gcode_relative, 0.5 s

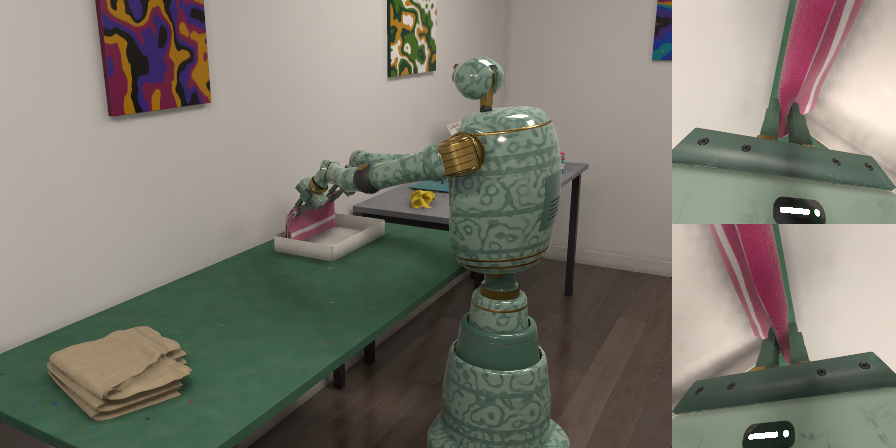R 733 -166 146, 67 0 -74, 74 -1 67, 14. L 740 56 143, 67 1 -74, -74 1 -67, 13. Base. Camera -619 2029 764, 50 -82 -27, -86 -51 -3

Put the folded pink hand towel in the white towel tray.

T1 G91 G1 X-24.3 Y-0.3 Z-20.3 A-0.2 B5.0 C0.0 S10.1
T2 G91 G1 X-24.3 Y-0.2 Z-20.3 A0.0 B4.9 C-0.1 S9.6
